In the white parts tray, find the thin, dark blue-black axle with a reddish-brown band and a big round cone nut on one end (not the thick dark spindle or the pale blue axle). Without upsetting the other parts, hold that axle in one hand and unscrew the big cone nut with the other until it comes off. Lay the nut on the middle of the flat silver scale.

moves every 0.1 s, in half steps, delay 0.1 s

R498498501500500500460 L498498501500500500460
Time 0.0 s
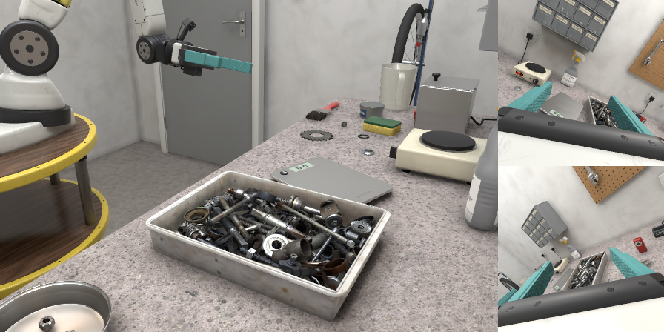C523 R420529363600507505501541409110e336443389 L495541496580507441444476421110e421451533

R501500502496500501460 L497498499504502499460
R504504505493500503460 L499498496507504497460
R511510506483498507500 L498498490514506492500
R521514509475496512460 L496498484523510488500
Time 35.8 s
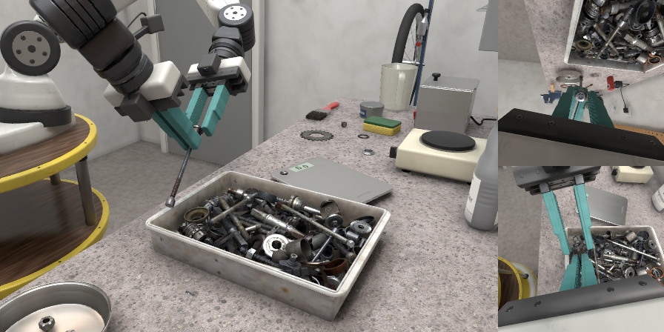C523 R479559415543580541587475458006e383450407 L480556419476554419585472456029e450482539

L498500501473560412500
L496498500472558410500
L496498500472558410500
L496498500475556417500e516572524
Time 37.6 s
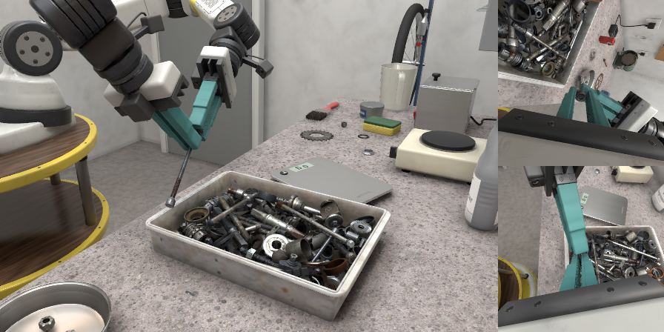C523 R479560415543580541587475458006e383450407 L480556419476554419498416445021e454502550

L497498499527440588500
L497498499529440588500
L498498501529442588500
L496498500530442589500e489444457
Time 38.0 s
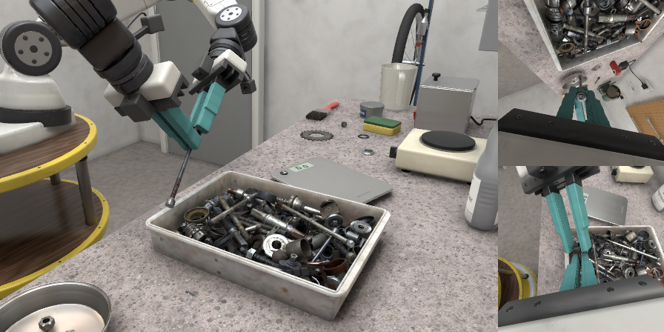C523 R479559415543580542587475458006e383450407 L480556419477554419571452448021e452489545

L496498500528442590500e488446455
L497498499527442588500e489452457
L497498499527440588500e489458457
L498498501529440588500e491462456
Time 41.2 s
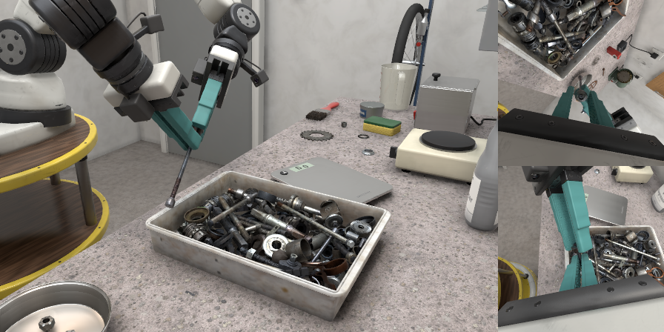C523 R479559415543580541587475458006e383450407 L480556419476554419525423441029e438456499

L498498501489526463500
L498498501478552425500
L498498501473560412500
L496498500472560410500
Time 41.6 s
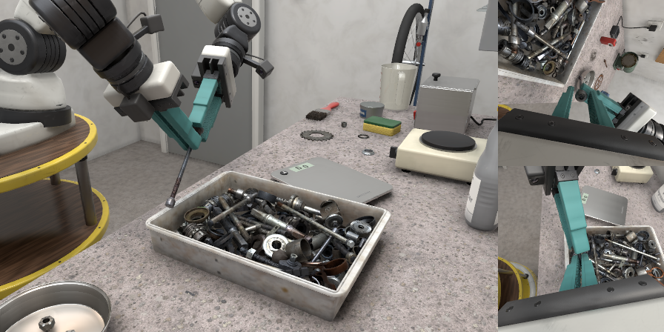C523 R479559415543580541587475458006e383450407 L480556419476554420472417452029e439457501

L497498499472560410500
L498498501473560412500
L498498501473560412500
L497498499472560410500e511514528
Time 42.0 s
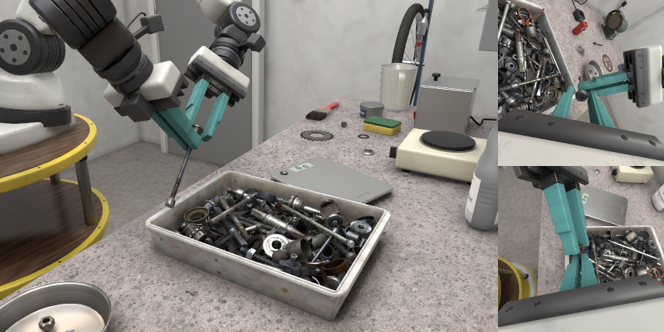C523 R479559415543580541587475458006e383450407 L480555419476554420412453494029e440458506

L496500500472560410500
L496498501473560412500
L498498501473560412500
L498498501472562410500
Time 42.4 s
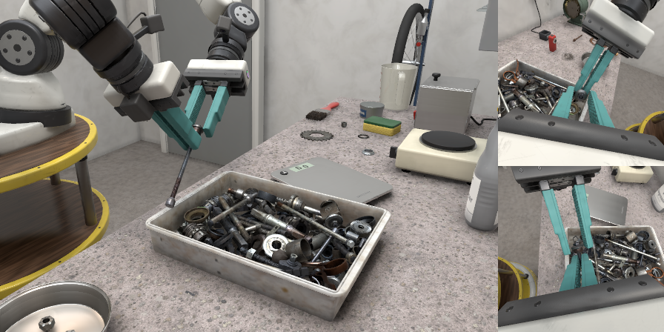C523 R479559415543580541587475458006e383450407 L480556419476554419410520540029e441460512

L498498501472562410500
L497498499473560412500
L497500499473560412500
L498498501472560410500
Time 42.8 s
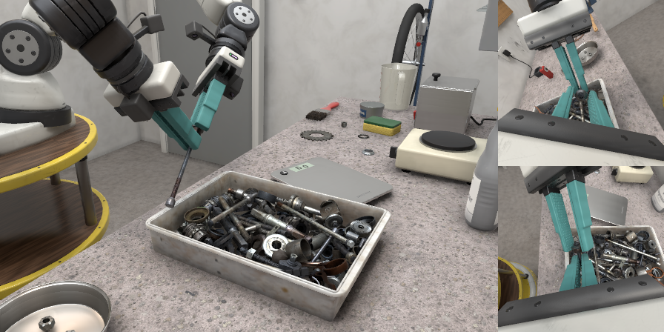C523 R479559415543580541587475458006e383450407 L480556419476554420468574559029e443463517

L498498501472560410500
L496498500473560412500e516530539
L496498500473560412500e518532538
L498498501473560412500e517532536
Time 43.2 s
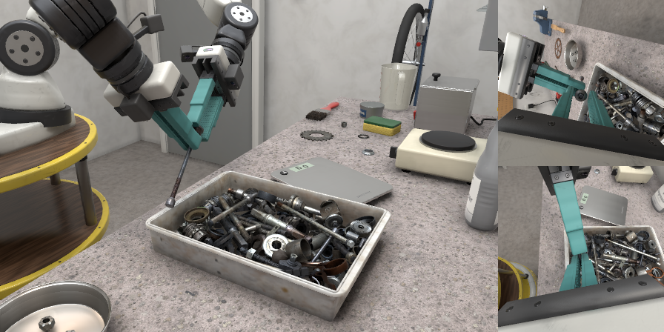C523 R479559415543580541587475458006e383450407 L480556419476554419547579539029e445468526

L497500499472560410500
L498498501472560410500
L496498501473560412500
L496498500473560412500
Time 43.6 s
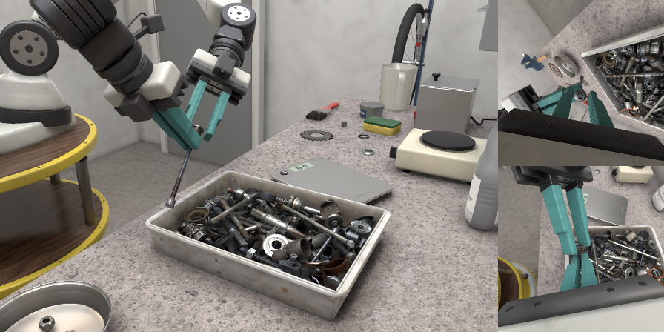C523 R479559415543580541587475458006e383450407 L480556419476554419595532493029e448475534

L497500499473560412500
L497498499473560412500
L497498499472560410500
L497498499472560410500
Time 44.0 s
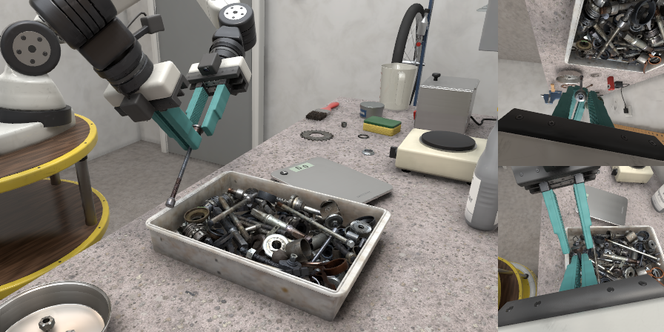C523 R479559415543580541587475458006e383450407 L480556419476554419579463452029e451485542

L496500500473558412500
L498498501473558412500
L497498499473560412500
L497498499475556417500e517574521
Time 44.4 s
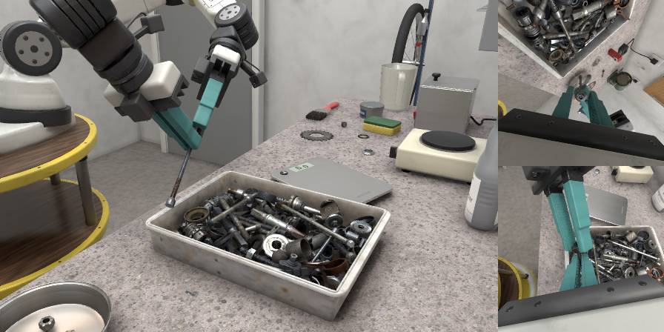C523 R479559415543580541587475458006e383450407 L480555419476554419522422441029e453495547

L496498500483534448500e512556514
Le506524504
L496500500499502498500
L497500499500500500471
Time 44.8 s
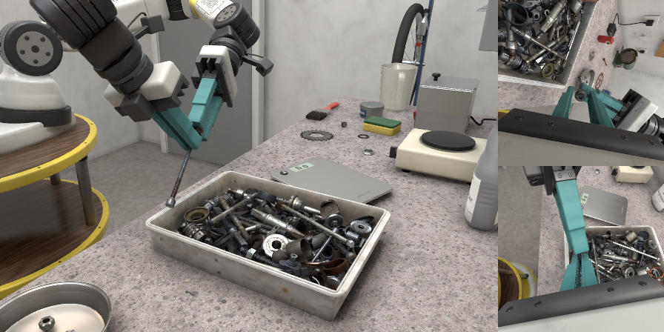C523 R479559415543580541587475458006e383450407 L480555419476554419484416448029e455505551

hold
hold
hold
hold
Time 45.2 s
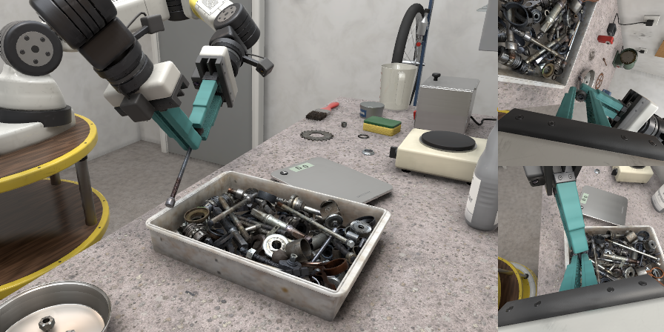C523 R479560415543580541587475458006e383450407 L480556419476554419484416448021e455505551

hold
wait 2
L496498500513476538500
L496498500524450575500
L496498500527440588500
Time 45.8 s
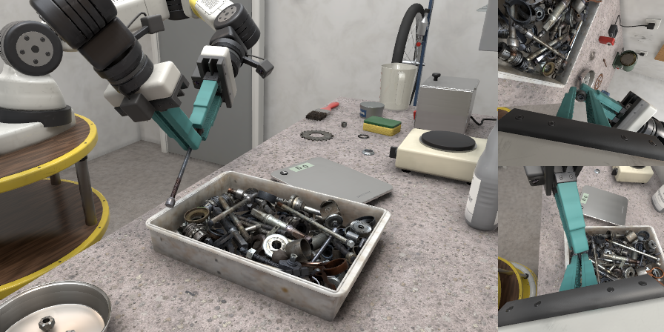C523 R479560415543580542587475458006e383450407 L480556419476554419508418443021e454500549

L496498500527440588500
L497498499529442588500
L497498499529442588500
L497498499529442588500
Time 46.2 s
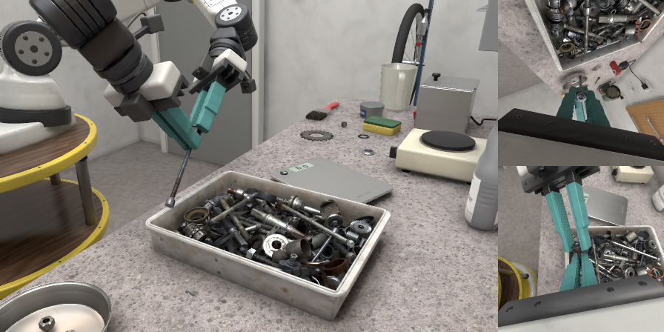C523 R479559415543580542587475458006e383450407 L480556419476554419577460451021e451487544

L496498500527440588500
L496498500528440590500
L497498499528442590500
L497498499527442588500
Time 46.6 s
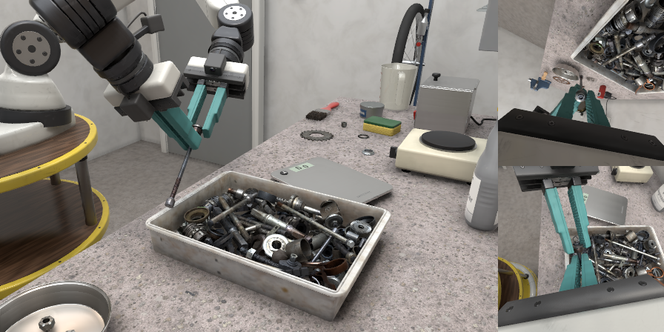C523 R479559415543580541587475458006e383450407 L480556419476554419595528491021e449477536

L497498499527442588500
L498498501527440588500
L498498501527440588500
L497498499527440588500
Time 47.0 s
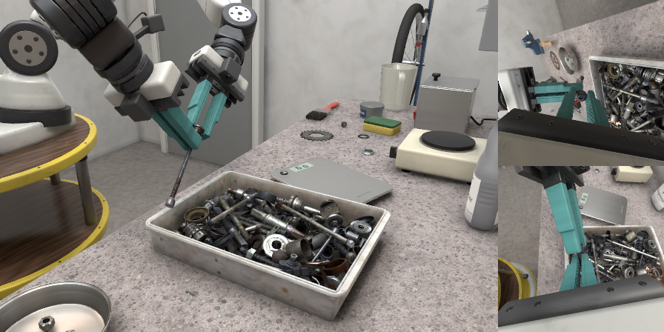C523 R479559415543580541587475458006e383450407 L480555419476554419559574532021e446471530

L497498499527442588500
L497498499527442588500
L498500501527440588500
L498500501527440588500
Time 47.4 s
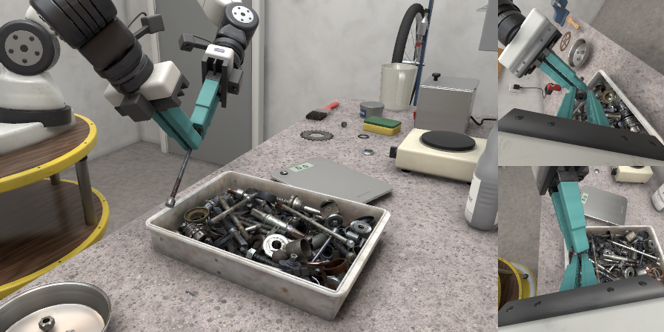C523 R479560415543580541587475458006e383450407 L480555419476554419473576559021e443463519

L498500501530440589500
L498500501530440589500
L498500501529440588500
L498500501527440588500
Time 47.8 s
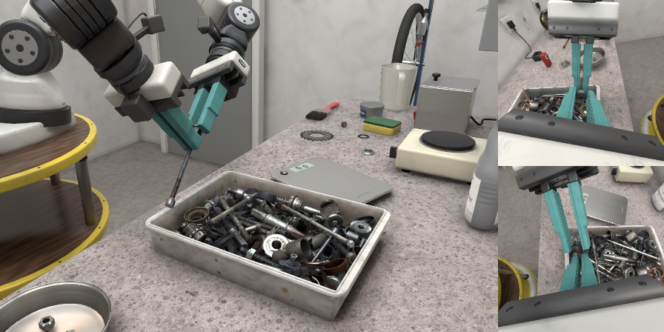C523 R479560415543580541587475458006e383450407 L480555419476554419417532546021e442461514

L498498501527440588500
L498498501528440590500
L497498499528442590500
L498500501528442590500
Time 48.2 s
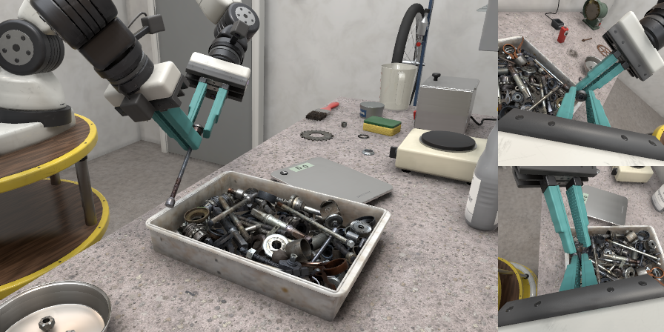C523 R479560415543580541587475458006e383450407 L480555419477554419407464503021e440458508

L496500501527440588500
L496498501527440588500
L496498500528440590500
L497498499528440590500
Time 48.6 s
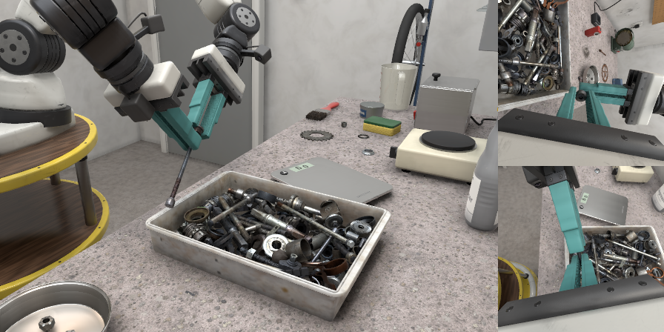C523 R479560415543580541587475458006e383450407 L480555419477554419457419459021e439457503

L498498501527446582510e501502487
L498498501517466552508
hold
hold
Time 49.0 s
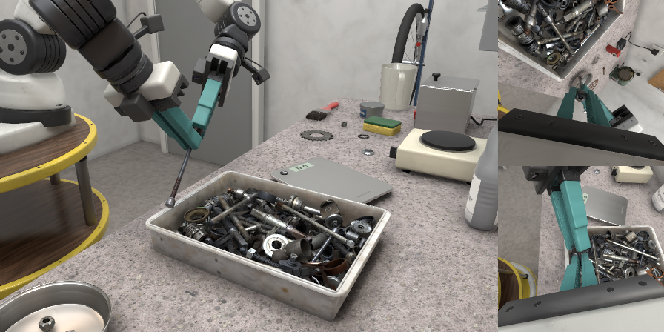C523 R479559415543580542587475458006e383450407 L480555419476554419524423441029e439456500

L496498500500500500500
hold
hold
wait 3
L498500501489526461500
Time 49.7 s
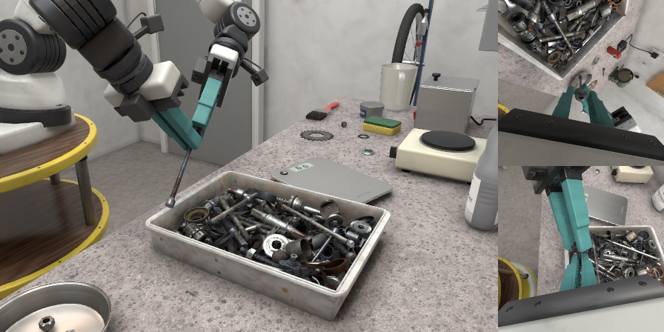C523 R479559415543580541587475458006e383450407 L480555419476554419525423441029e438456500

L498500501478550425500
L498498501473560412500
L497498499473560412500
L497498499472560410500
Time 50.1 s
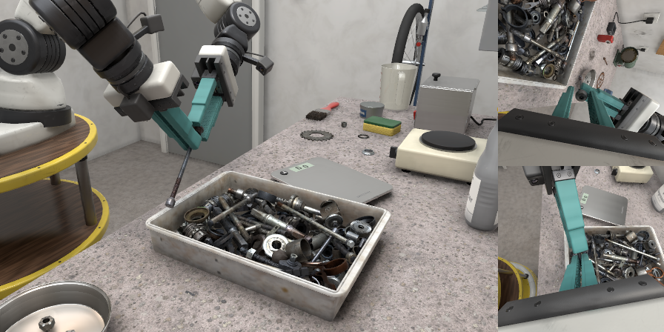C523 R479559415543580541587475458006e383450407 L480555419476554419462418456029e439457504

L496498501472560410500
L496498501473560412500
L498500501473560412500
L497498499472560410500
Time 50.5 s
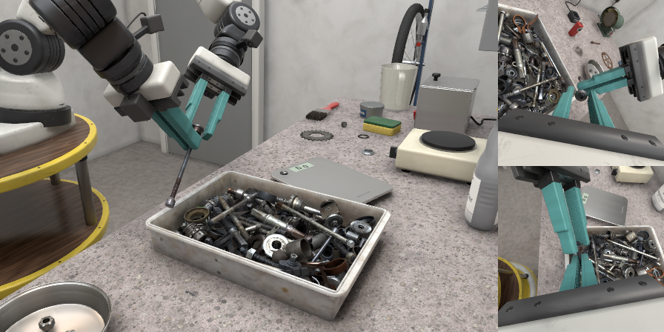C523 R479559415543580541587475458006e383450407 L480555419476554419412453494029e440458507

L497498499472560410500
L497498499472560410500e514516529
L498498501473562412500e515518531
L498498501473560412500
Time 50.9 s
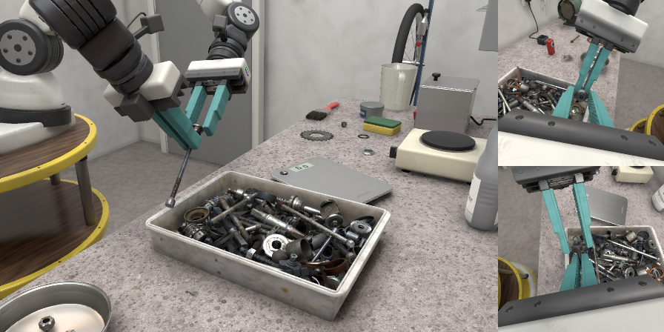C523 R479559415543580542587475458006e383450407 L480555419476554419415529544029e442461514

L497498499472560410500
L496498501472560410500
L496498501473560412500
L497500499473560412500
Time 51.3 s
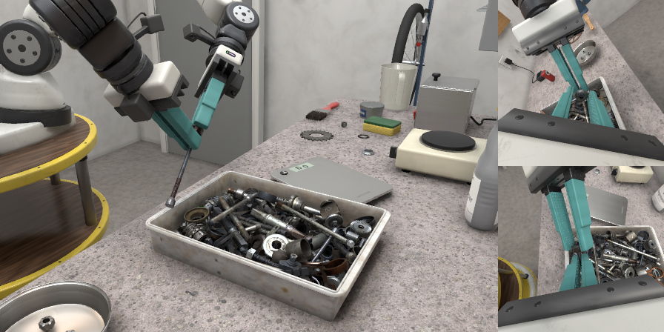C523 R479559415543580542587475458006e383450407 L480555419476554419468574559029e443463519

L497498499472560410500
L498498501472560410500
L496498501473560412500e516536539
L497500499473560412500e518540540
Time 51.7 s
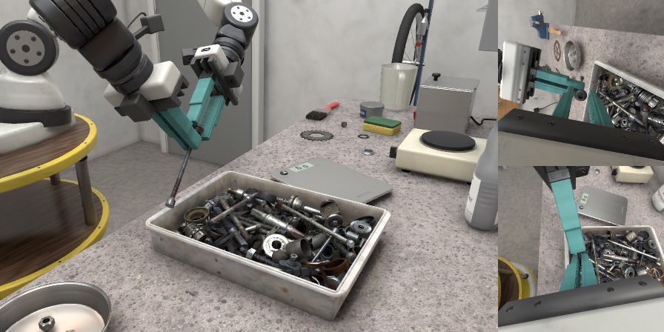C523 R479559415543580542587475458006e383450407 L480555419476554419555576534029e446470529

L497498499472560410500e518540538
L497498499472560410500e515542537
L496498500473560412500
L497498499473560412500
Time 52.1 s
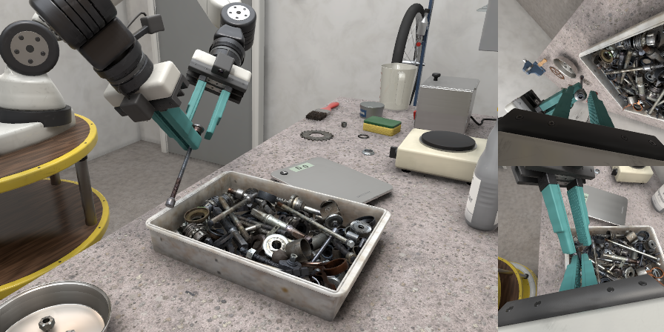C523 R479559415543580541587475458006e383450407 L480555419476554419596523487029e449479538

L498498501473558412500
L498498501472558410500
L496498500472560410500
L496500500473560412500
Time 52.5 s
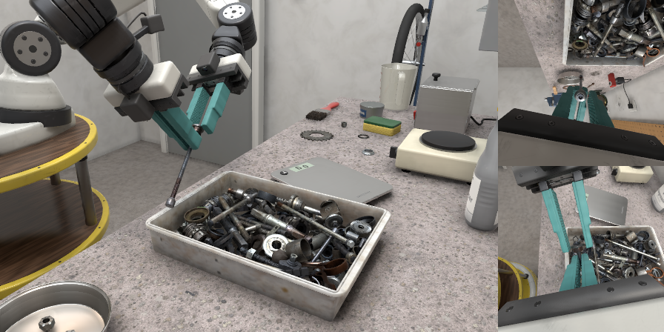C523 R479559415543580541587475458006e383450407 L480555419476554419580463452029e451487543

L497500499473560412500
L497498499473560412500
L497498499475554417500
L497498499483534448500
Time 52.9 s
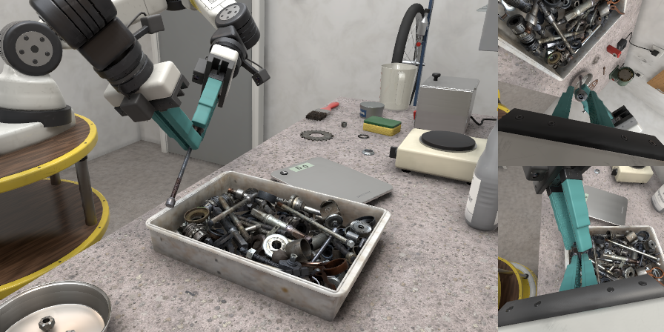C523 R479559415543580541587475458006e383450407 L480555419476554420503417444029e454503550

hold
hold
L497498499500498500471
hold
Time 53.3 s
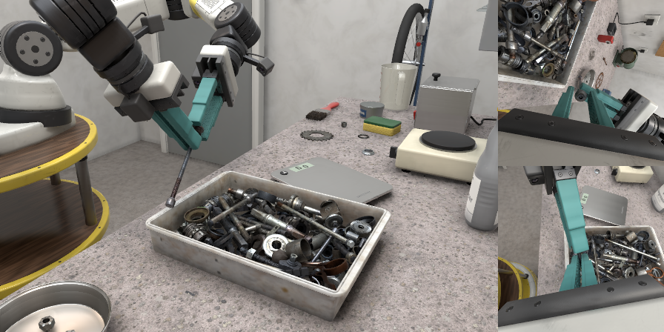C523 R479559415543580541587475458006e383450407 L480555419476554419484416448029e455505551

L496500501
hold
hold
L497498499
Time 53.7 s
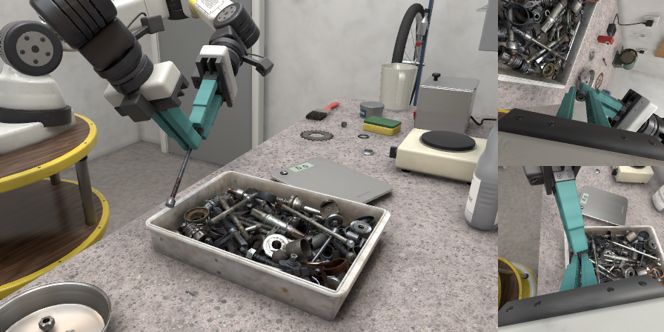C523 R479560415543580541587475458006e383450407 L480555419476554419485416448021e454504551

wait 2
L496498500512476536500
L496498500524450575500
L496498500527442588500
L497498499527442588500
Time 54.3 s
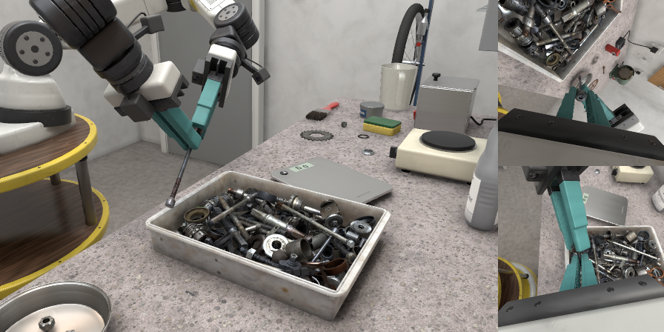C523 R479559415543580542587475458006e383450407 L480555419476554419537428441021e453496548

L497498499529440588500
L496498500530440589500
L496498500528442590500
L498498501527442588500
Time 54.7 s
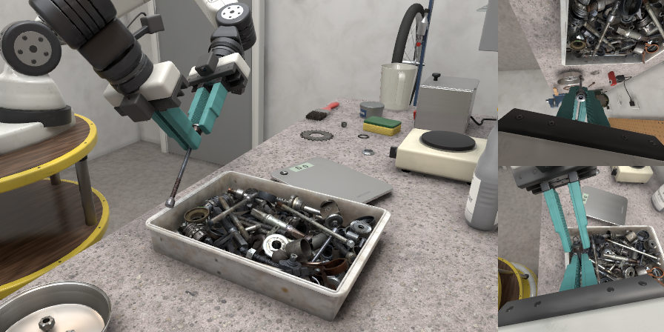C523 R479559415543580542587475458006e383450407 L480555419476554419592485463021e450484542

L498498501529442588500
L497498499529442588500
L497498499527440588500
L497498499527440588500
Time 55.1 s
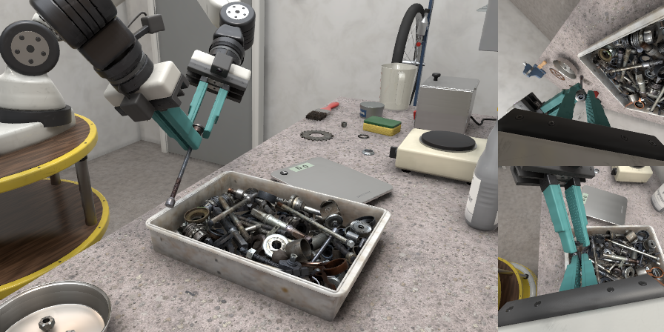C523 R479559415543580541587475458006e383450407 L480555419477554419586551509021e447474534

L498498501527440588500
L497498499527440588500
L497498499527440588500
L498498501527440588500
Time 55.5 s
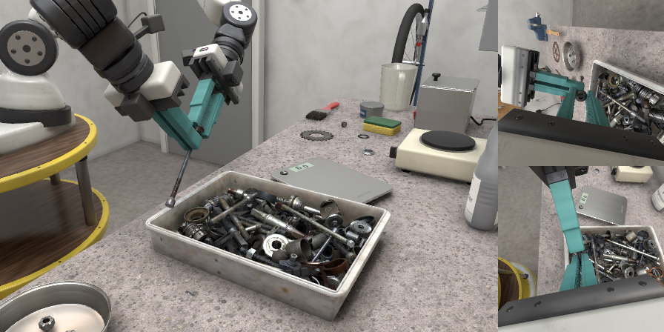C523 R479559415543580541587475458006e383450407 L480555419477554419533582546021e445468527

L498500501527440588500
L498500501525440589500
L498500501527440588500
L498500501527440588500
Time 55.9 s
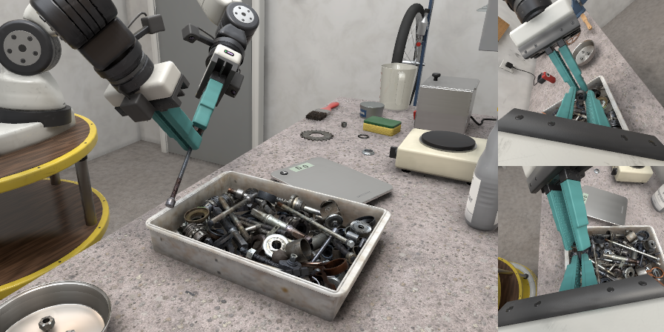C523 R479560415543580541587475458006e383450407 L480555419476554419454567558021e443463519

L497498499527440588500
L498500501528440590500
L498500501528442590500
L498500501529442588500
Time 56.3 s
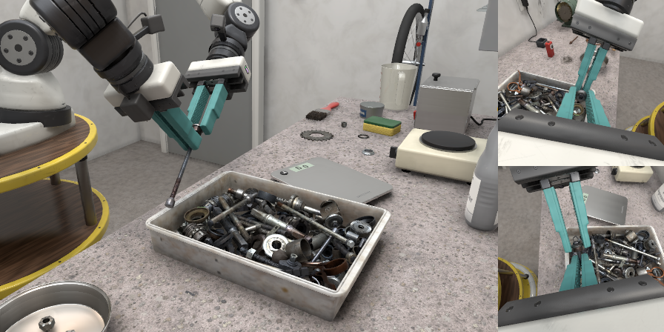C523 R479560415543580541587475458006e383450407 L480555419476554419404498527021e441459511

L498498501529440588500
L496498501528440590500e499498481
L496500501528440590500
L498500501528440590500
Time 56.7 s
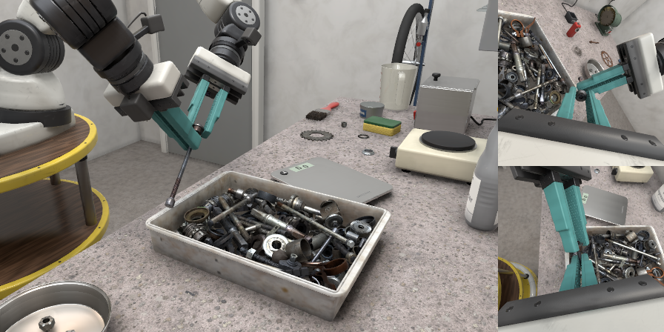C523 R479560415543580541587475458006e383450407 L480555420476554419426436479021e440457506

L497500499527440588500
L497498499527440588500
L496498501528440590500
L496498501525444583510
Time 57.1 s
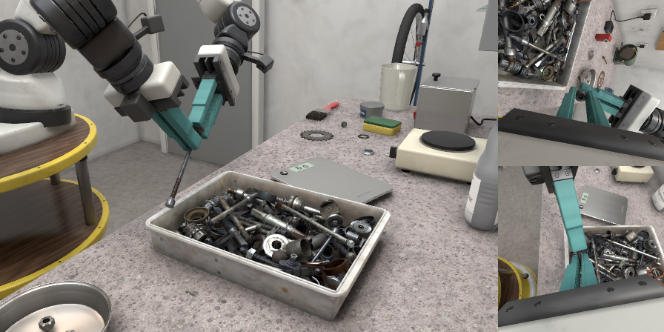C523 R479560415543580541587475458006e383450407 L480555420476554419497416445021e439456501

L497498499517466552508
hold
hold
L496500501500500500500
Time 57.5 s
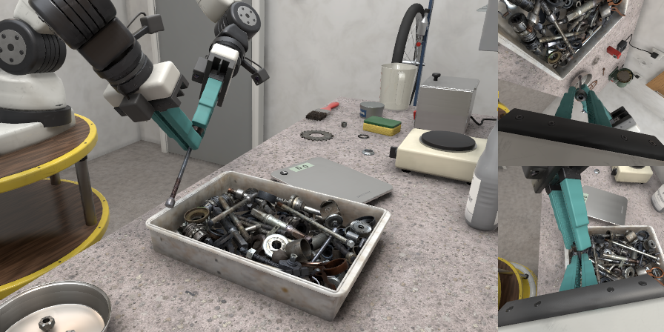C523 R479559415543580541587475458006e383450407 L480555419476554419524423441029e438456500

hold
L498498501
hold
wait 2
L497498499489526461500
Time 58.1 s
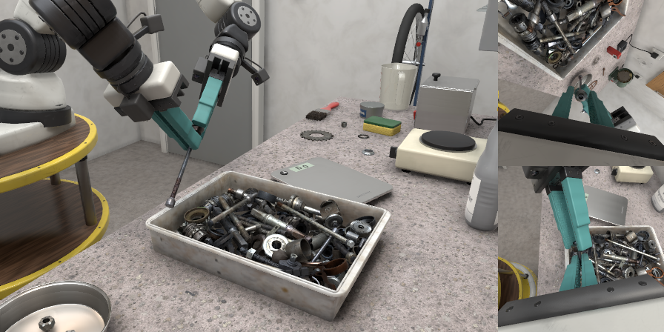C523 R479559415543580541587475458006e383450407 L480555420476554419524423441029e438456500

L497498499476550425500
L496500501473560412500
L496500501472560410500
L497498499472560410500e510510524
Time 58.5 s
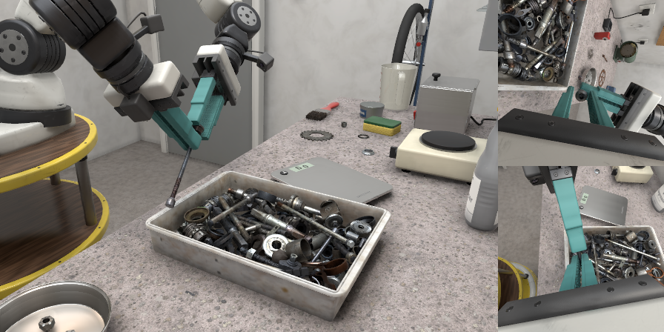C523 R479559415543580542587475458006e383450407 L480555419476554419453421461029e439457503

L498498501473560412500e510512526
L498498501473560412500
L497498499472560410500
L497500499472560410500
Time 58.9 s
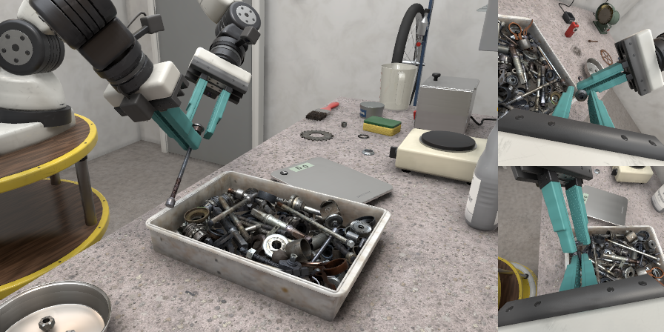C523 R479559415543580541587475458006e383450407 L480555419476554419408460500029e440458508

L496500501473560412500
L498498501473560412500
L498496501472560410500
L498498501472560410500
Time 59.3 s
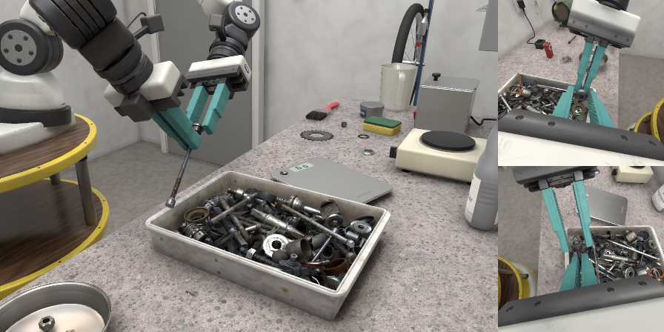C523 R479559415543580542587475458006e383450407 L480555420476554419420536548029e442460514

L496500500472560410500e515522533
L497498499473560412500e516524534
L498498501473560412500
L498498501472560410500
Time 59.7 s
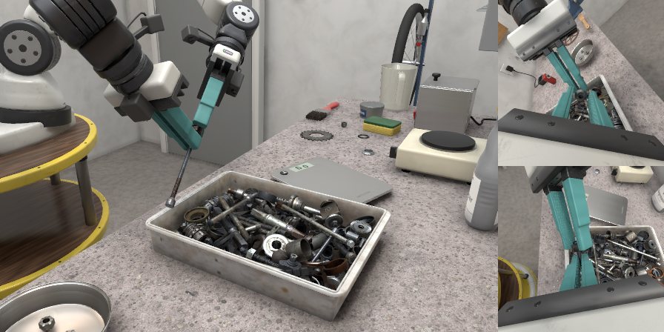C523 R479559415543580541587475458006e383450407 L480555420476554419487581558029e444464521

L496498500472560410500
L496498500473560412500
L497498499473560412500
L498500501472560410500
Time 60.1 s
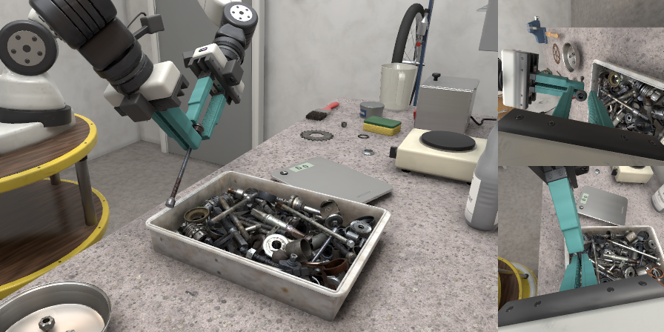C523 R479559415543580541587475458006e383450407 L480555419476554419563572529029e446470529

L498498501472560410500
L498498501475560411500
L497498499475560411500
L497498499473560412500
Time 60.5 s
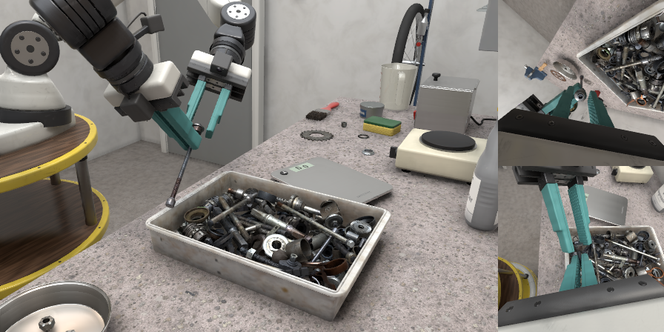C523 R479559415543580541587475458006e383450407 L480555420476555420596524487029e448476535

L496498500471560412500
L496500500472560410500
L497500499472558410500
L497498499473558412500
